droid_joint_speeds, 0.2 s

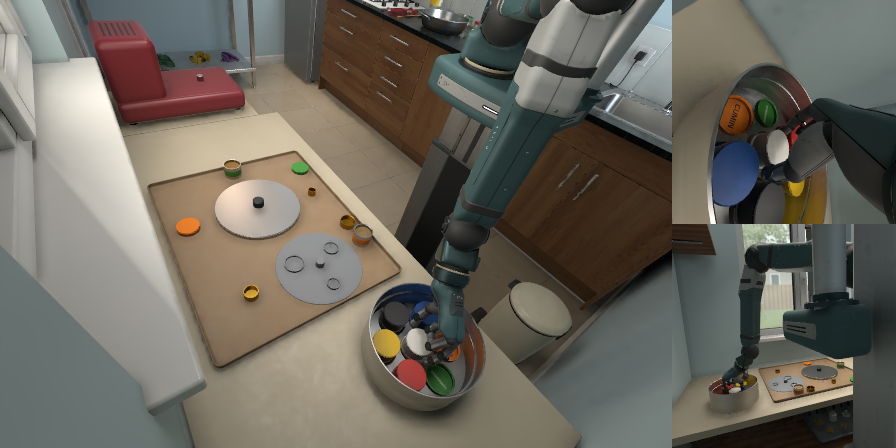R joints -42 69 104 -34 -31, 465 356 52, 31 -14 -94, 41 91 0, 39, tips 15 10 124, 15 83 126, 6 44 63. Torso joints 827. Base. Camera 815 434 626, -46 -53 -71, -83 54 14

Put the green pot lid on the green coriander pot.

[0.00, -0.23, 0.17, 0.07, 0.00, 0.59, 0.000, 0.000, 0.000, 0.000, 0.000, 0.000, 0.000, 0.000, 0.020, 0.000, 0.000, 0.000, 0.00]
